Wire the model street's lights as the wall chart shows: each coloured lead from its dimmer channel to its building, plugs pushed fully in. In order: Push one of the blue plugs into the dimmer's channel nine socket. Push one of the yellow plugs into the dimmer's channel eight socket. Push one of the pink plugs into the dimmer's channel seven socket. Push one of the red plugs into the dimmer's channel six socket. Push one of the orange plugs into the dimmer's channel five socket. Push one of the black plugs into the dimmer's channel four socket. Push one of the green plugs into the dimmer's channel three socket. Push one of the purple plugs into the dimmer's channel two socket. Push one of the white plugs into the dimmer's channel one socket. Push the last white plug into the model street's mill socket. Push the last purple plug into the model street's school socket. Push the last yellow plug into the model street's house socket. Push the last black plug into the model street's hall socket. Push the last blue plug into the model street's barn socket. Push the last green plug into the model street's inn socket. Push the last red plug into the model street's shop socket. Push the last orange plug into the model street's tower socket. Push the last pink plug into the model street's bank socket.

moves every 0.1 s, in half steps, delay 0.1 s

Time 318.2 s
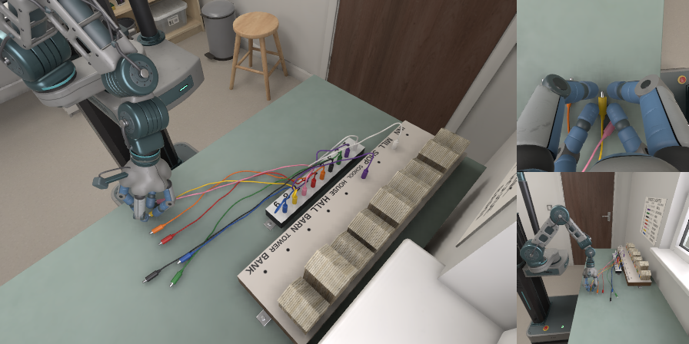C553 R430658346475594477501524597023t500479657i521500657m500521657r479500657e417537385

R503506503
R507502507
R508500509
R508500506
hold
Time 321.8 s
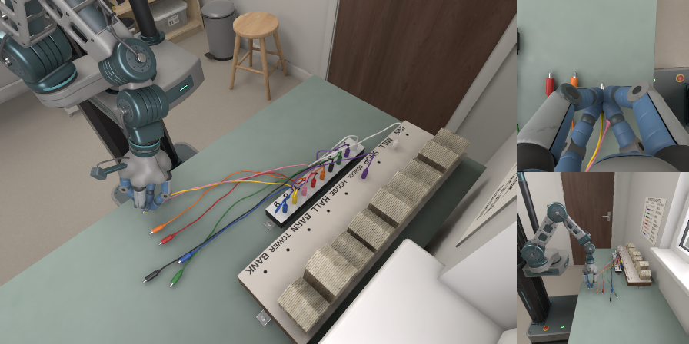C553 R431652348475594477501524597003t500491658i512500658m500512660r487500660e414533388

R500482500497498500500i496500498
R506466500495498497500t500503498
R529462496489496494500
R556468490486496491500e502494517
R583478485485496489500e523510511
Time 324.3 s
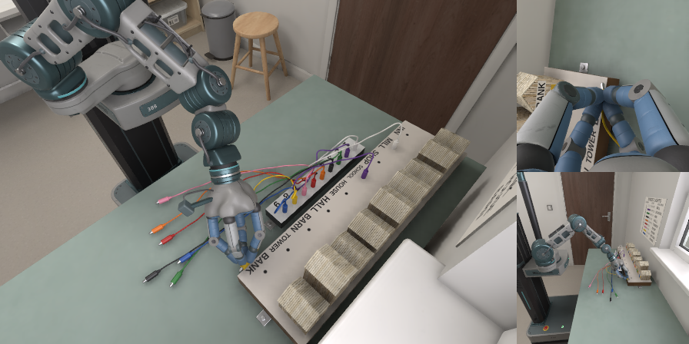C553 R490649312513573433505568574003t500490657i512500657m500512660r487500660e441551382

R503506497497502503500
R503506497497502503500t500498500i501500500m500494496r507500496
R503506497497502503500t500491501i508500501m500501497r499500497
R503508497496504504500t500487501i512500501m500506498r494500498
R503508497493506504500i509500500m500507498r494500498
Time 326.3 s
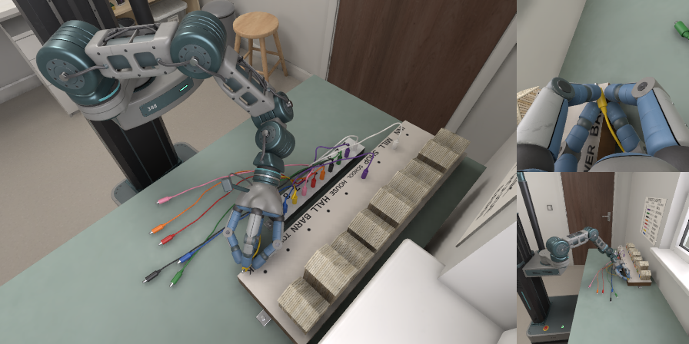C553 R492652312475543413503590544011t500487656i512500655m500517657r484500657e473578389

R497500500t500518488i474500482m500467478r532500479
R497498500t500515491i480500486m500471481r528500482
R497496503t500510495i486500491m500477486r522500487
R497494503
R496492504
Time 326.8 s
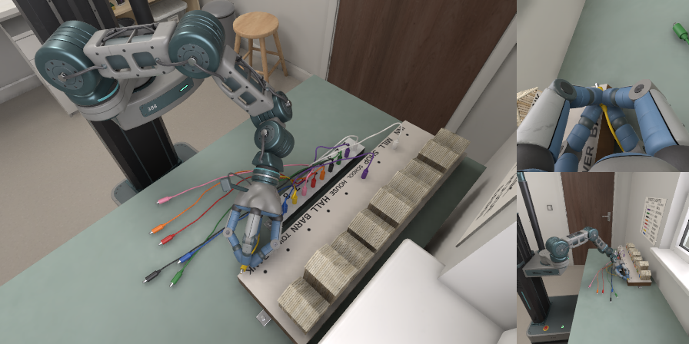C553 R492651312475543414503590544007t500489655i509500653m500516657r485500656e473577389

R494486505503498497500
R491482508504496496500
R487476509506494495500
R487476512510492493500e454454503
R485476511510492493500t500511494i484500490m500475485r523500486e452458503
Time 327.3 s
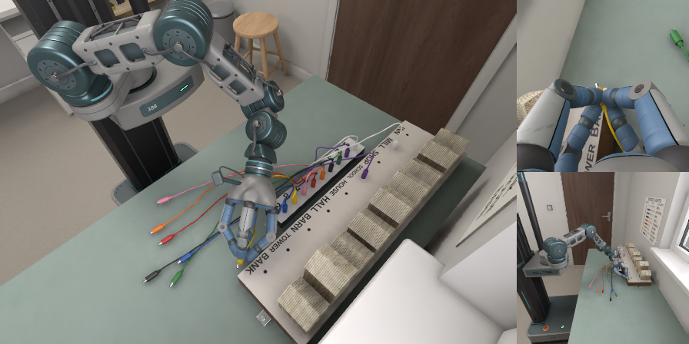C553 R489646315481549415504587549007t500489655i509500653m500516657r485500656e465568390

R487480506509494495500t500510494i485500491m500477486r522500487
R496488504507496496500
hold
R500498500500500500500
hold
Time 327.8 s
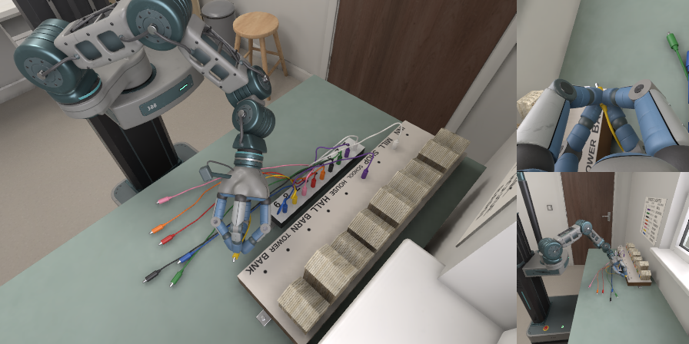C553 R488644316485553416505585553007t500489654i509500653m500516657r485500656e459562390

hold
R496492504504502499500
R493482507511506498500
R497468508520510495500
R503460506524512494500
R513452502529514493500t500512493i482500488m500473483r525500484
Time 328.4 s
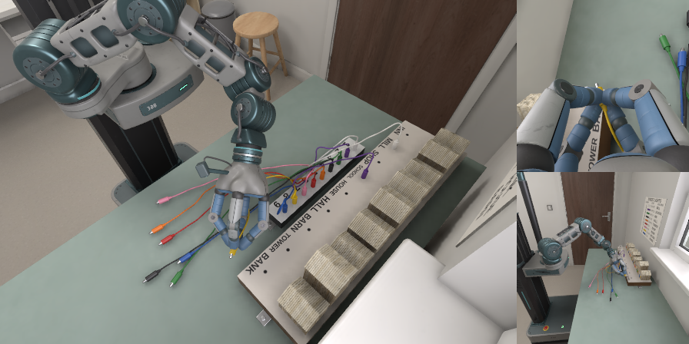C553 R487639317482561423510579561007t500489654i509500653m500516657r485500656e455554388

R521446500533514492500t500511494i484500490m500475485r523500486
R526442499535514488500t500512493i482500488m500474483r525500484
R528444499533516486500t500511494i484500490m500475485r523500486e490476471
R530452503532516485500t500512493i482500488m500474483r525500484
R535464509531516483500t500514492i480500486m500471481r528500482
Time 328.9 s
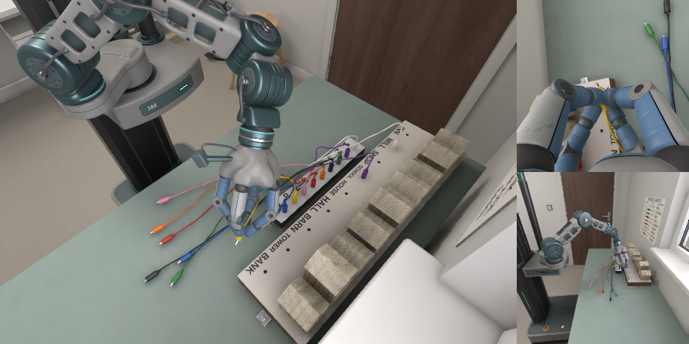C553 R493625318481583447526556579007t500489654i509500653m500516657r485500656e452546381

R541476519529516482500t500516490i477500483m500468478r531500479
R547488528529516482500
R548496532528514480500
R549496531528514478500i477500484
R546496531528516478500e481534479
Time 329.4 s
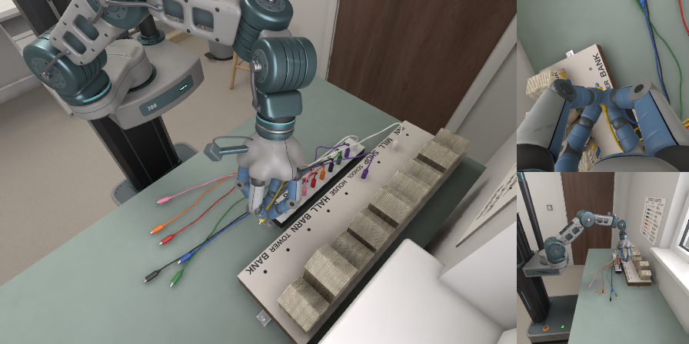C553 R505621326490596474545528585007t500490654i509500653m500515657r486500656e453546376

R545496529528514478500e477554475
R540498526522512480500e474558477
R531498520518510481500
R529500517515510484500e475552469
R529500517517510483500e477506462
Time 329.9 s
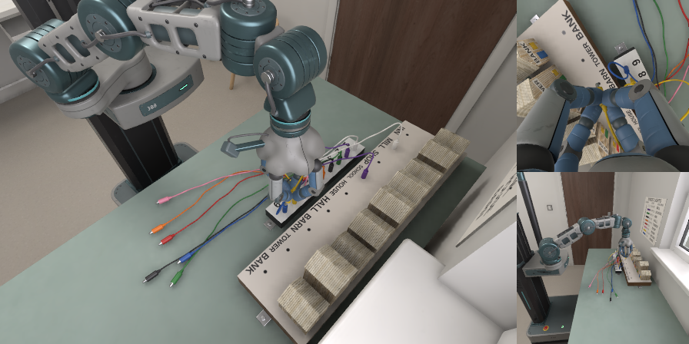C553 R516620333506600494557502582007t500490654i509500653m500515657r486500656e449559370

R538500528521512476500e482472459
R542500535526514472500
R546496539527514470500
R547498538527516470500
R546500537524516470500
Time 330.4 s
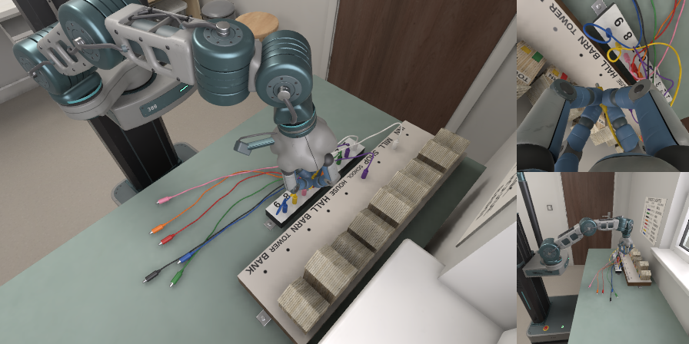C553 R528619341527596510564475572007t500490654i509500653m500515657r486500656e446553364

R549500537523516469500
R549500537522514467500
R556520533519512473500
R562552525512510481500
R559574517508506488500r530500479
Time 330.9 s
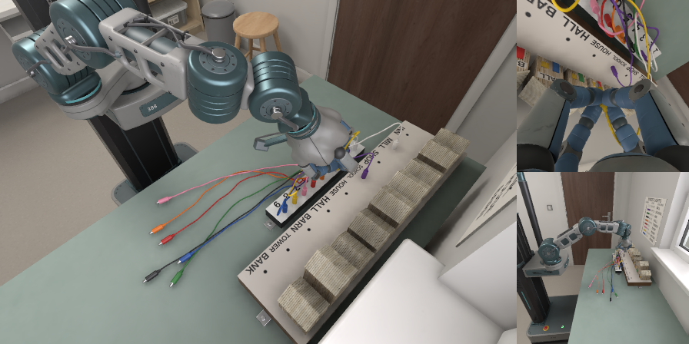C553 R542621350552583520562447557007t500490654i509500653m500515657r486500656e447556363

R538578509e524552497
R518568502
R507556502
R501544501t500514492i480500486m500471481r527500482
R499530501t500510494i486500491m500477486r522500487
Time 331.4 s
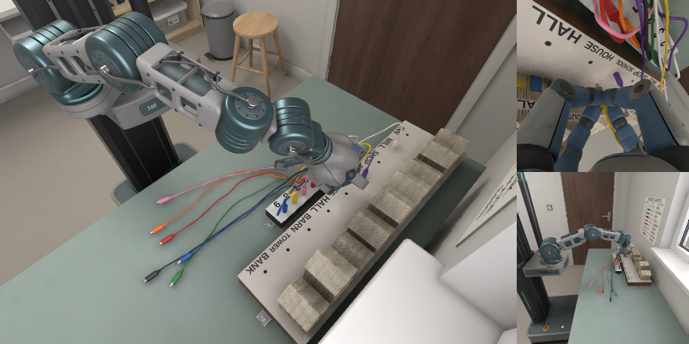C553 R550639352555581522561443555007t500490654i509500653m500515657r486500656e452566363

R499520501
R501516501
R500510500
hold
hold
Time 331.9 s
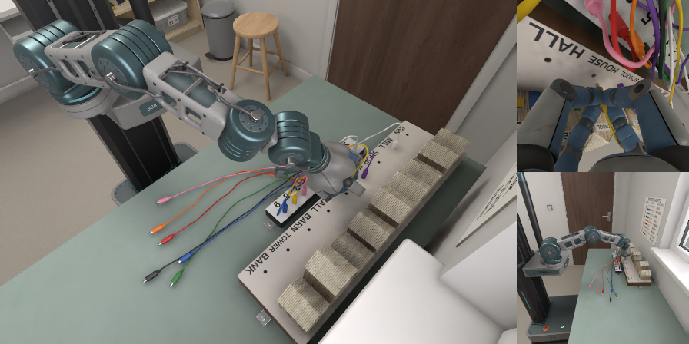C553 R549643352555581521561443555007t500489654i509500653m500516657r485500657e452567362

R500500500
hold
R501506499
R501514499501500501500
R501518499
R501516499
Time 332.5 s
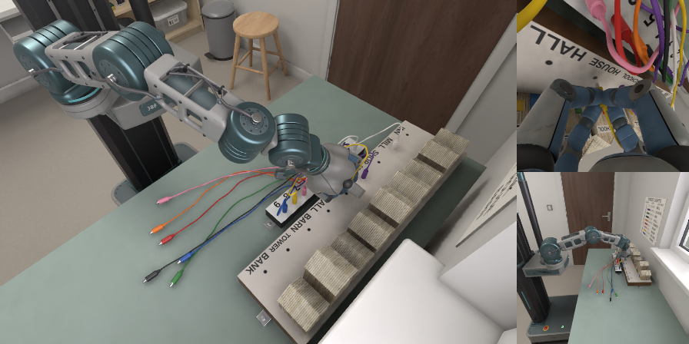C553 R549645352555581522562443555007t500489654i509500653m500516657r485500657e453569362

R500514500
R500512500
R500516500t500511494i484500490m500475485r523500486
R500518500t500513492i481500487m500472482r526500483
R500522500t500515491i478500485m500469479r529500480
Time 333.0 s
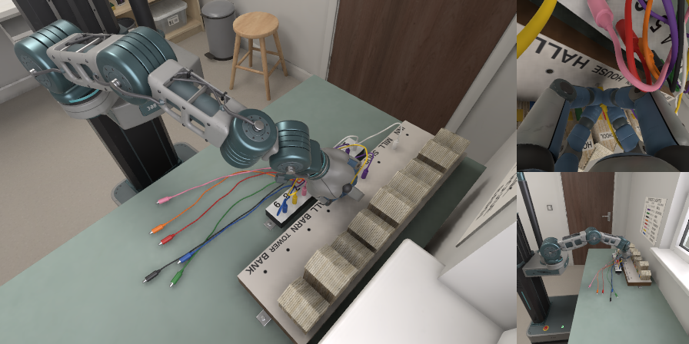C553 R550648352555580522561443555007t500490654i509500653m500516657r485500657e453570362

R500526500t500516490i477500484m500468478r531500479
R500526500
hold
R500516500r530500479
R500510500
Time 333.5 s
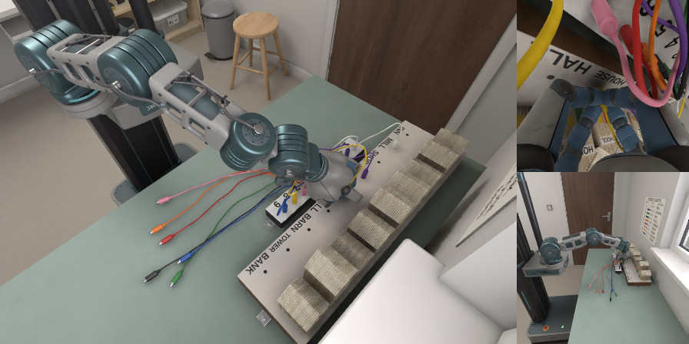C553 R549649352556580522561443555007t500490654i509500653m500516657r486500656e454571362

R501506501
R501500501
R501498501
hold
Rt500511494i484500490m500475485r523500485
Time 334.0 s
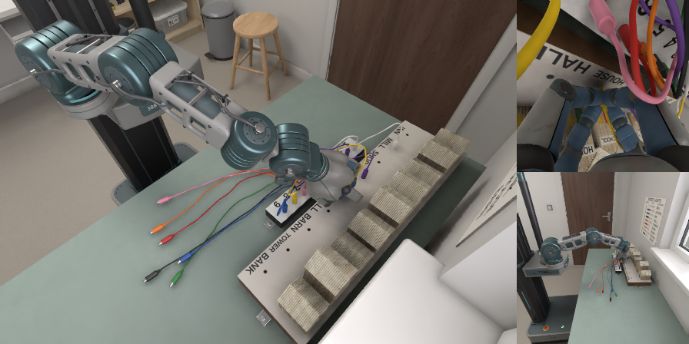C553 R549649352555581522562443555007t500490654i509500653m500516657r486500656e454570362

R501498499t500510495i486500491m500477486r521500487
hold
Rt500511494i484500490m500475485r523500486
Rt500509495i486500492m500478487r521500488
Rt500500499i497500498m500489494r509500494
Rt500491502i510500502m500503499r496500499
Rt500488503i514500504m500508501r491500501
R500498500i515500504m500508500r491500501
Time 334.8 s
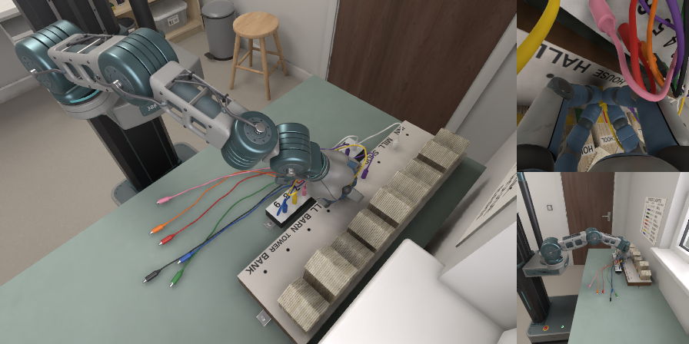C553 R550649352555581522562443555018t500482656i517500655m500518657r482500656e454570362

Rt500495501i508500502m500506501
Ri502500500m500502500r498500500
hold
Rt500498500
hold
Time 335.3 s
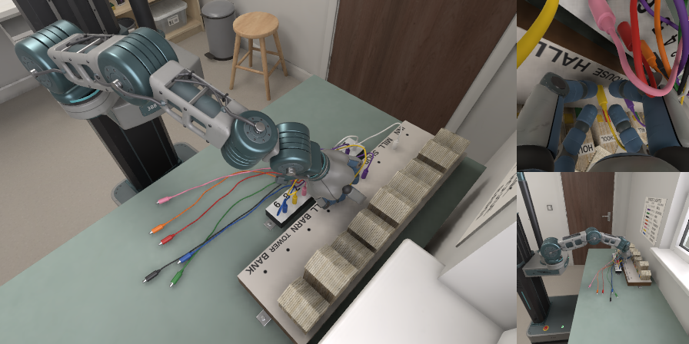C553 R550648352555581522562443555027t500477657i524500657m500524657r476500657e454570362

hold
R500500500t500498501
R500498500
R500496500
R500490500
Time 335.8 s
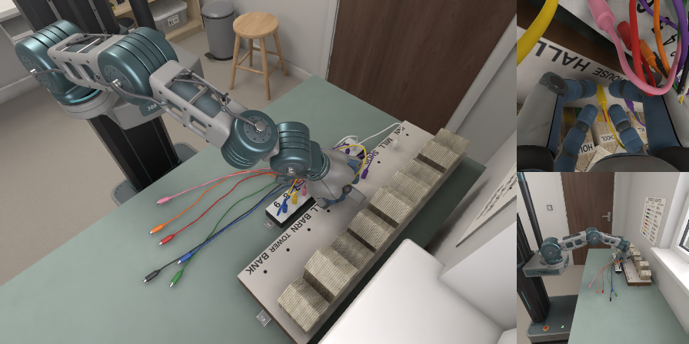C553 R550648352555581522562443555029t500476657i524500657m500524657r476500657e454570362

R500482500
R496474501t500501500
R487468501i500500501
R479460500
R469450501e466474507
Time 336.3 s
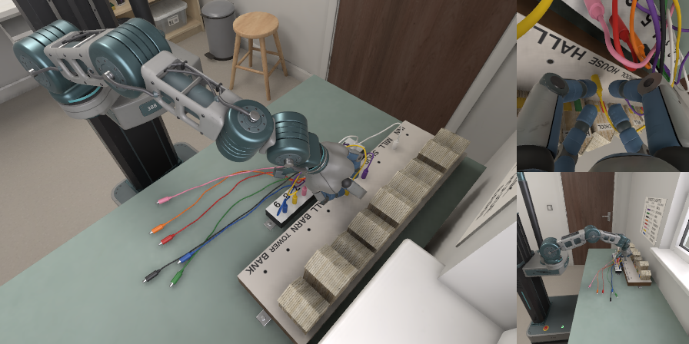C553 R547641352555581522562443555028t500476658i524500658m500524657r476500657e450565363

R472456501e474468504
R484478501e493460501
Re510456499
Re521456497
Re520460498
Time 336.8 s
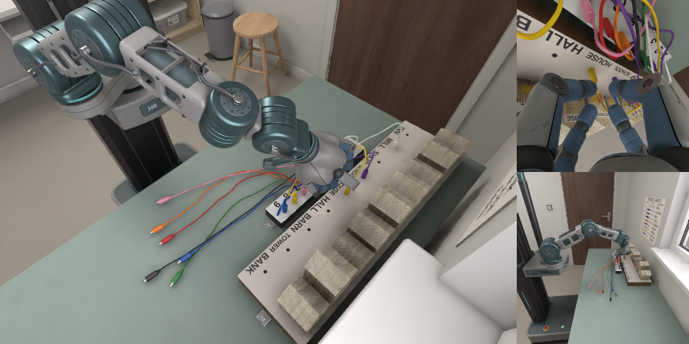C553 R543635352555581522562443555028t500476658i524500658m500524657r476500657e449554363

Re518464500
Re521468500
Rt500501500i498500500m500499500e521468503
R498480504498496504500t500503499i496500498m500497499r503500499
R492448509497490511500t500508496i488500494m500489495r511500495
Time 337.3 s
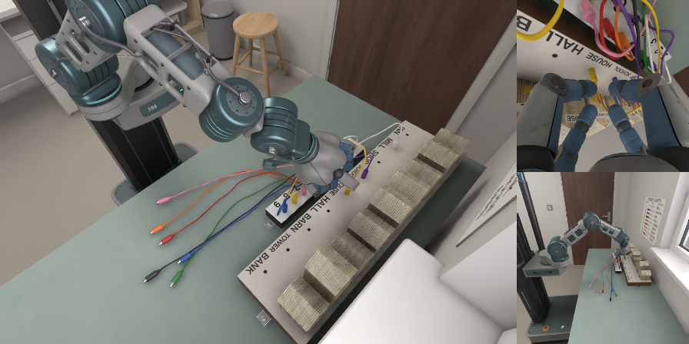C553 R543634352554581522562444555026t500477657i522500657m500523657r477500657e453546364

R484422515495486515500t500503499i495500498m500497499r503500499
R475410517493482519500t500505498i490500496m500491496r508500496
R452424519493480522500t500508496i486500493m500487493r513500493
R421458517492480524500t500496502i506500503m500505503r494500503
R401484516493478522500t500498501i503500502m500502502r497500502
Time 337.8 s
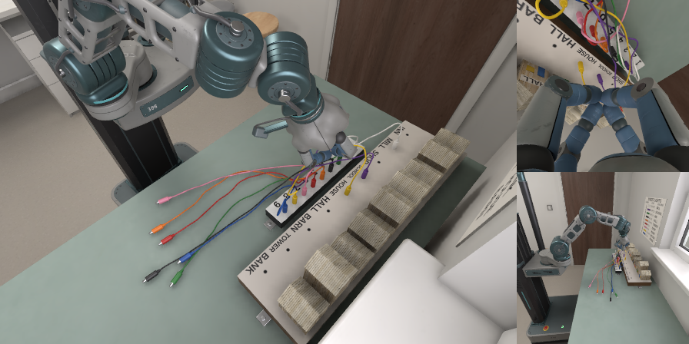C553 R532615357536590524560459568009t500485654i511500653m500513653r487500652e448536369

R394496514492478521500t500494504i510500505m500508505r492500506
R394502514492480521500t500497502r496500503
R393504512490480522500m500504502
R395508500489480521500
R399514483489480521500
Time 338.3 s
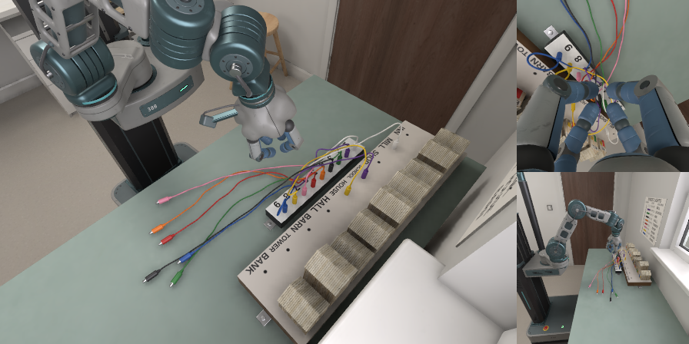C553 R503616359515597520552475582022t500479658i520500657m500520658r480500657e434529375

R409520461489480521500i501500500
R420528443488480519500
R424532433488480519500
R425532431485480519500
R425530431483482517500
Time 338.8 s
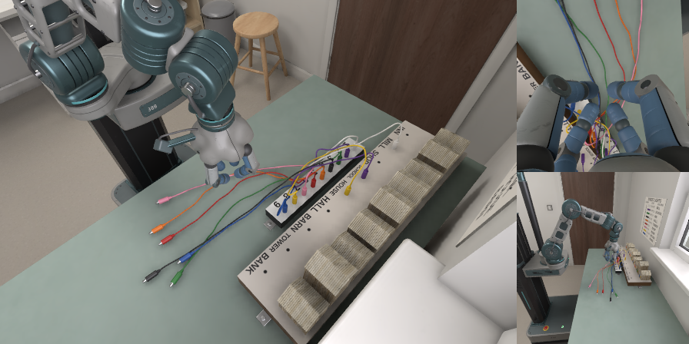C553 R480623344496599510538492592022t500479658i521500657m500521658r479500657e428529374

R425530431483482517500
R423530429483482517500
R425532431482480516500
R426536432482480516500
R427540434482480516500
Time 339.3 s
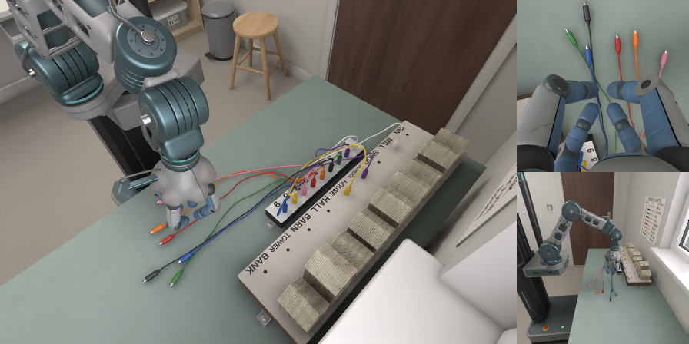C553 R460631325482598494521510597023t500479658i521500657m500521658r479500657e427531371

R441546446482482513500
R459552467485486511500e506524489
R477548483488488508500
R488540489490492507500
R495530494493494504500
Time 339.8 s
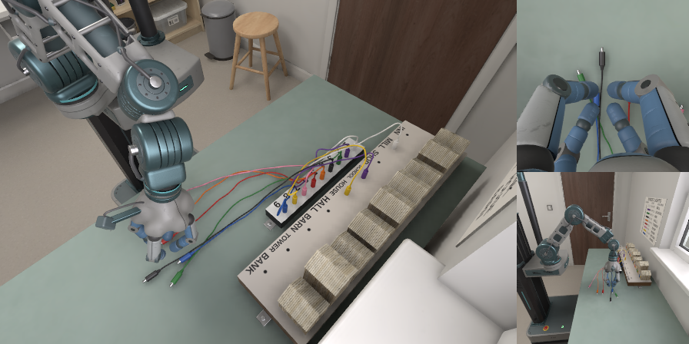C553 R450643316474595481508522597023t500479658i521500657m500521658r479500657e429536368

R497522497494496503500
R496514498
hold
hold
hold
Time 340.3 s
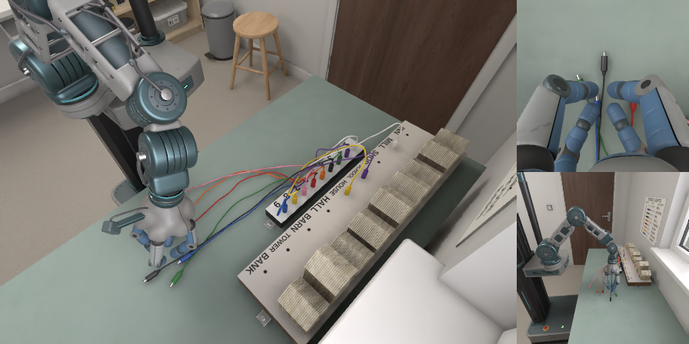C553 R449647316474594478506524597023t500479658i521500657m500521658r479500657e431538368

R489508491
R476520482
R462530472500502500500
R459534469500504500500
R465532473500504500500
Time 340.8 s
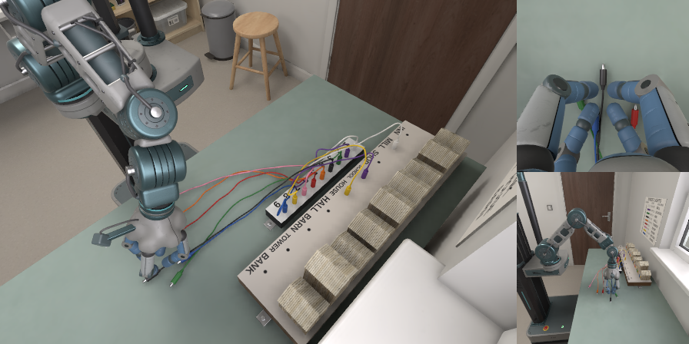C553 R442653310473594479507524597023t500479658i521500657m500521658r479500657e429541363

R473528481
R485522489
R493518495
R497514497
R499510499
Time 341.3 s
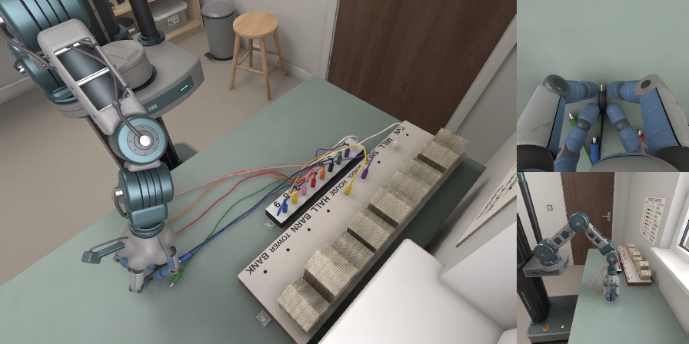C553 R438659307473594479508524597023t500479658i521500657m500521658r479500657e429544360

hold
R500502500
Rt500505500i495500500m500495500r505500500
hold
Rt500505500i495500500m500495500r505500500
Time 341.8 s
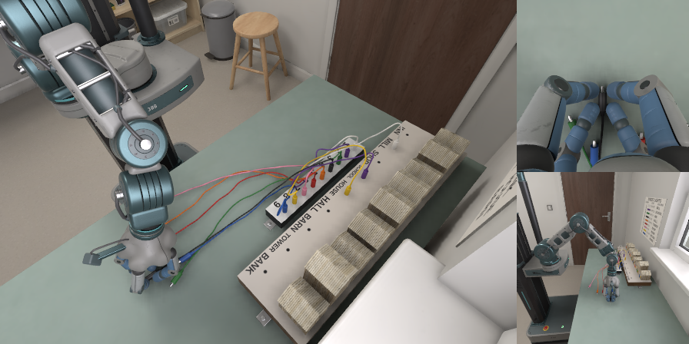C553 R438659307473594479508524597016t500483658i518500657m500518658r482500658e429545359

Rt500505500i495500500m500494500r506500500
Rt500505500i495500500m500494500r506500500
Rt500506500i495500500m500493499r507500499
Rt500506500i495500500m500491499r509500499
Rt500506500i494500500m500490498r510500498
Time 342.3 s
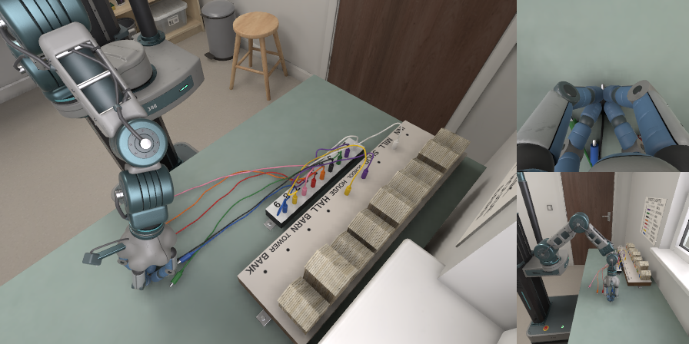C553 R438659307473594479508524597006t500490658i512500658m500515660r485500660e429544359

Rt500505499i493500499
Rt500506497i493500497m500488495r512500495
Ri492500496
Rt500506497r512500494
Rt500506497m500487494r513500494
hold
Ri493500496
Rt500505497
hold
R499498499r513500494
R499492499i494500496
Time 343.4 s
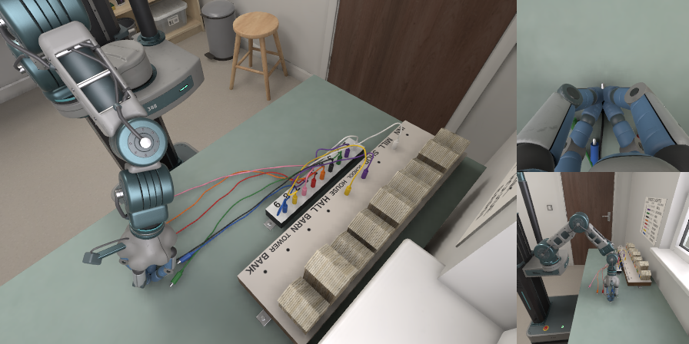C553 R438658307473594479508524597003t500491659i511500659m500512660r487500660e429544360

R500486500
R500478500
R500472500
R500470500i494500497
R499482501t500504498
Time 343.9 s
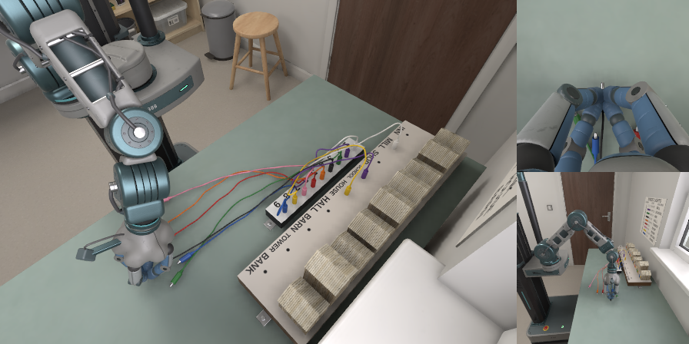C553 R438653307473594479508524597002t500491658i511500658m500512660r487500660e427541362

R500494500i495500497
hold
hold
Rt500503497
R500496500i495500497
R500482500496500498500
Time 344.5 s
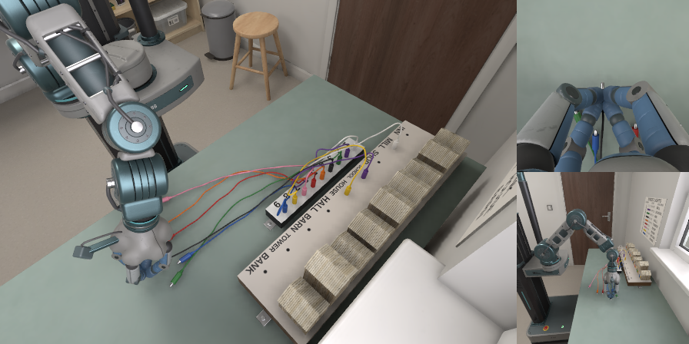C553 R438651307473594479508524597003t500490658i512500658m500512660r487500660e427540362

R503466503493498495500
R523462514489496494500
R551466527486494494500e502480541
R574476538485492492500i496500498e515486543
R585486544484492491500e523490544
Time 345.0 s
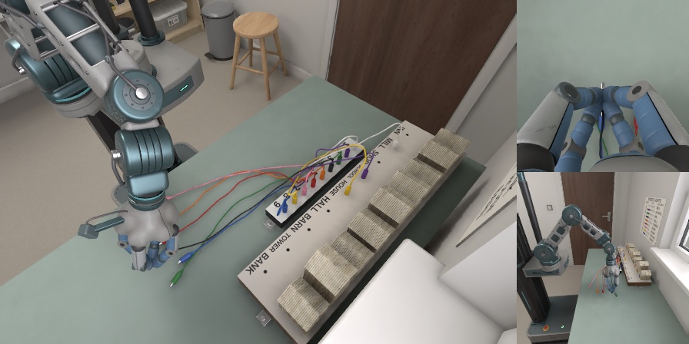C553 R448643312480592468506534594003t500490657i512500657m500512660r487500660e426535371

R592490546482492489500
R594490548482492489500t500503498
R594490548482492489500
R592490549484492488500
R594490548484492488500t500503499i497500498
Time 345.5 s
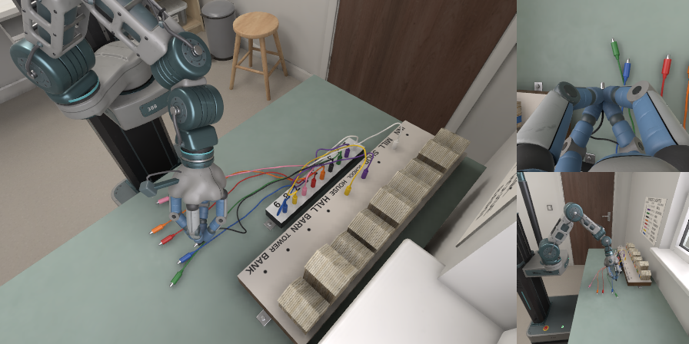C553 R473640324492587452503548587003t500490657i512500657m500512660r487500660e436534382

R591490545484492488500
R580494530482490486500
R559496506480490483500
R512500462480490483500e494514500
R473506430482492486500
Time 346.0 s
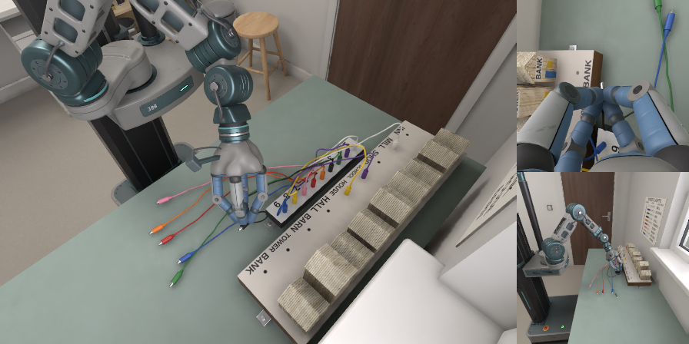C553 R491638327508578437504563578003t500490657i512500657m500512660r487500660e443536387

R466520429488494489500
R486528445493496493500
R502530466
R508528479
R512528487
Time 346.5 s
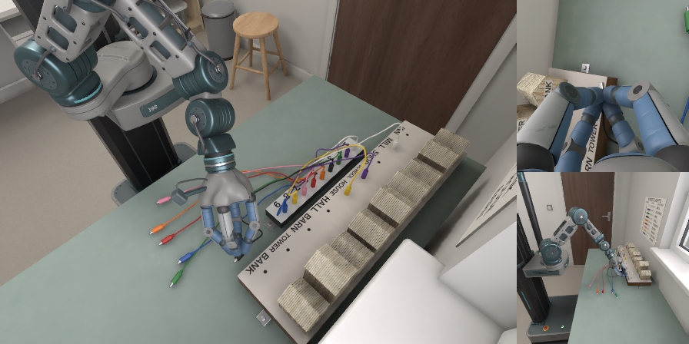C553 R488645314514573433505567574003t500490657i512500657m500512660r487500660e444542381

R511526488
R508520491497500500500
R506512495
R504508496497502503500
R503504497497504503500
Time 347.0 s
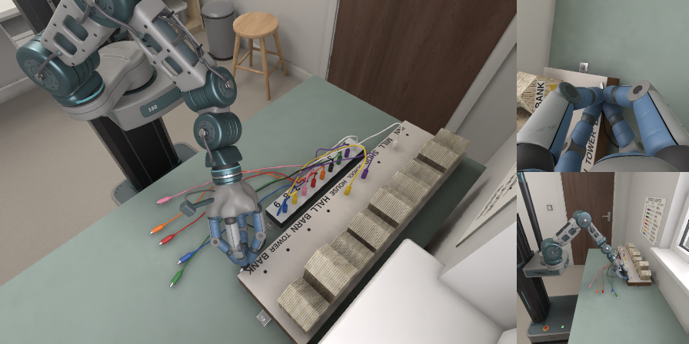C553 R490649312513572432505568573003t500490657i512500657m500512660r487500660e449546379

R501506499497504503500t500498499i501500499m500493496r507500496
R503506497497502503500t500491500i508500500m500501497r500500497
R503508497496502504500t500486500i512500500m500506497r494500497
R502508496494506505500t500489501i510500501m500507498r494500498e518520505
R503508497490510509500t500496500i504500500m500508499r493500499
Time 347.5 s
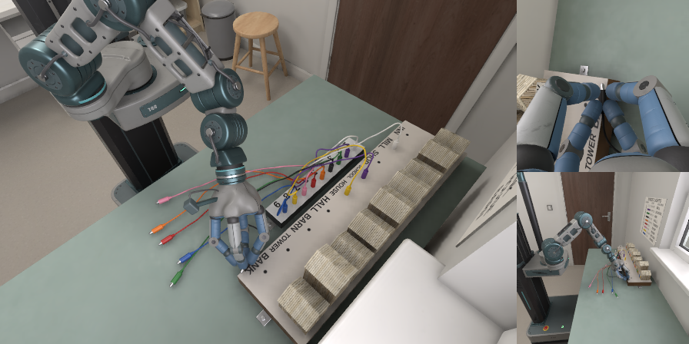C553 R490650312509570429506571570019t500478657i522500657m500516657r485500657e452549380

R504508499484514512500m500506500r493500500
R507510502481516515500t500502500i498500500m500502500
R505510503479518516500m500499500r496500501
R505512503478520517500
R505512503478520517500t500501500i499500500m500499501r500500501
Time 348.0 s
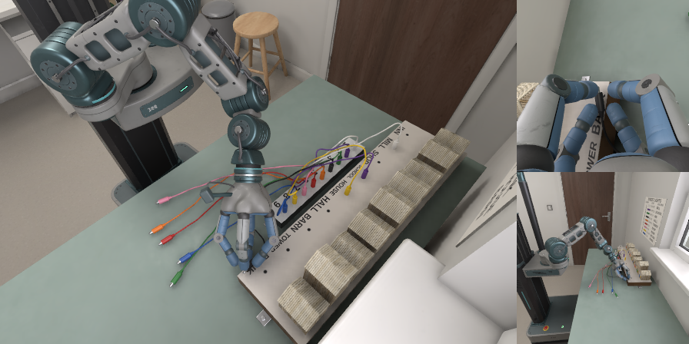C553 R492651311489556418506583556022t500479658i522500657m500520657r477500657e468561385

R505508503478518517500i499500500r502500501
R505506503481516514500t500501500i499500500r502500501
R501506501490510509500i499500500r502500501
R500506500497504505500t500505500i496500500m500496500r505500500
Ri495500500r505500500
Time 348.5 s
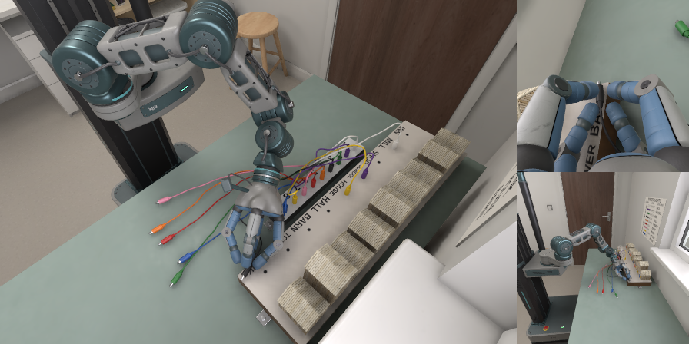C553 R493652312475543413503590544020t500481658i520500657m500520658r480500658e480572389

Rt500502499i497500499m500495498r505500498
R497504497t500508496i488500494m500484493r515500493
Rt500512494i481500490m500477488r523500488
R497500500t500517491i475500485m500471482r527500483
Rt500516490i476500483m500470479r527500481
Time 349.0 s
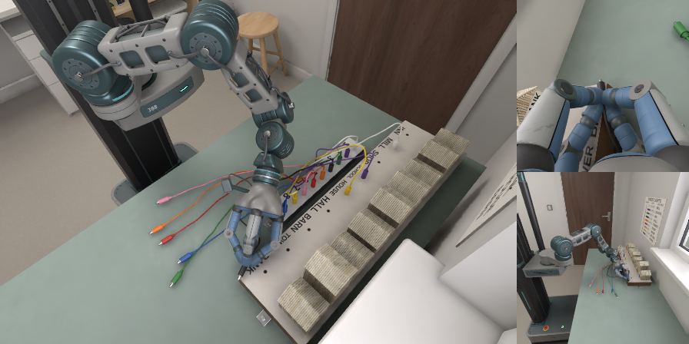C553 R492652312474543414503590544000t500492653i508500653m500512656r490500655e480572389

R499498501t500511493i480500486m500474482r524500484
R499496501t500507496i486500491m500480487r518500489
R497494503
R496492504
R494488505503498497500e477484502
